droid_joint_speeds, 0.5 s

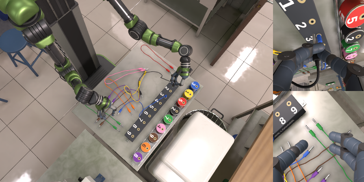R joints 11 5 124 31 -89 116, 560 -272 184, 38 -18 -91, -56 -83 -7, 35, tips 0 -27 146, 12 26 146, -12 26 146. L joints 9 38 65 49 -69 153, 743 177 152, 1 -51 -86, 91 -36 22, 0, tips 0 7 144, 12 1 144, -12 -15 147. Torso joints 623. Base. Camera 855 -362 1369, -21 26 -94, 76 65 1

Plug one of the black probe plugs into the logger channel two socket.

[0.00, 0.00, 0.00, 0.00, 0.00, 0.00, 0.72, 0.000, 0.000, 0.000, 0.000, 0.000, 0.000, 0.000, 0.000, 0.000, 0.01, 0.02, -0.24, 0.09, 0.13, -0.09, 1.00, 0.000, 0.006, 0.005, 0.000, -0.003, 0.001, 0.000, -0.004, 0.002, 0.000, 0.000, 0.000, 0.000]
